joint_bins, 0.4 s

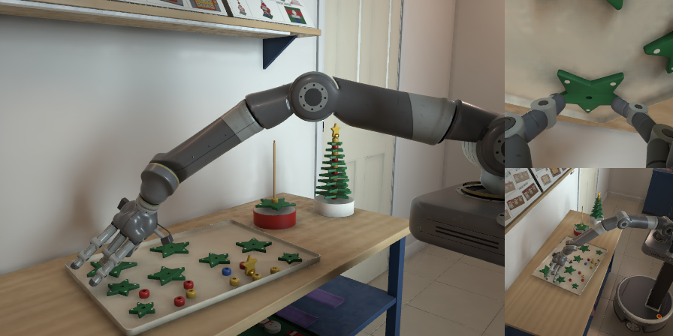R joints -43 69 -1 54 -23 28 -73, 728 572 42, 48 28 -83, -51 86 0, 60, tips 0 -43 176, 30 124 158, 0 40 178, -30 124 157. Torso joints 729. Base. Camera -318 916 482, 78 -59 -20, -60 -80 -1

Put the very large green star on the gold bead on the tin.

128 132 128 126 128 127 129 74 128 132 128 128 128 128 128 123 128 128 128 128 128 128 128 128
